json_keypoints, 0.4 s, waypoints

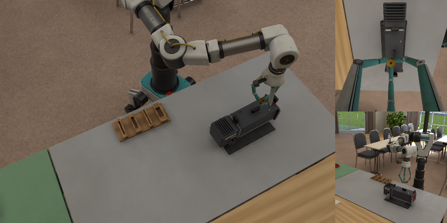R 698 -148 230, 0 0 -100, -65 76 0, 21, tips 0 -18 198, 15 8 198, -14 8 199. Base. Camera 893 -907 1291, -36 38 -85, 75 66 -3
{"arm": {"points": [698.5, -148.4, 349.8, 711.5, -164.1, 229.7, 684.8, -132.6, 229.8], "thumb": [0.0, -17.9, 198.0], "index": [14.7, 8.3, 198.4], "middle": [-14.4, 8.0, 198.6]}, "base": [0.0, 0.0, 0.000]}

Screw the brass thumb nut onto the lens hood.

{"arm": {"points": [725.9, -98.9, 300.0, 736.5, -107.3, 180.0, 716.0, -90.4, 180.0], "thumb": [0.0, -8.9, 196.0], "index": [1.7, 0.3, 193.4], "middle": [-1.4, 1.0, 193.6]}, "base": [0.0, -0.5, 0.000]}
